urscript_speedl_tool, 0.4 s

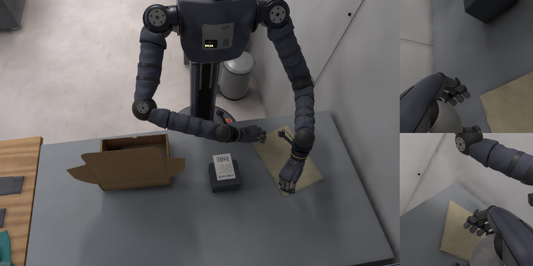R 259 1124 616, 30 95 12, 92 -32 24, 62, tips 15 8 124, 21 85 125, 4 85 125, -12 86 122, -27 88 110. L 404 1119 410, 41 89 -20, 72 -18 67, 50, tips 15 -14 124, 21 -79 126, 4 -79 125, -12 -80 121, -28 -82 109. Base. Camera 1196, 2 87 49, 100 -3 0

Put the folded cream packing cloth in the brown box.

speedl(in_tool([-0.039, 0.001, -0.011, 0.07, -0.08, 0.56]), a=5) # right
rq_move(90) # right
set_thumb([0.000, 0.000, 0.000]) # right
set_index([0.000, 0.000, 0.000]) # right
set_middle([0.000, 0.000, 0.000]) # right
set_ring([0.000, 0.000, 0.000]) # right
set_little([0.000, 0.003, 0.000]) # right
speedl(in_tool([-0.014, 0.104, 0.001, 0.15, 0.29, -0.35]), a=5) # left
rq_move(123) # left
set_thumb([0.000, 0.000, 0.000]) # left
set_index([0.000, 0.000, 0.000]) # left
set_middle([0.000, 0.000, 0.000]) # left
set_ring([0.000, 0.000, 0.000]) # left
set_little([0.000, 0.000, 0.000]) # left
set_base([0.000, 0.000, 0.000])
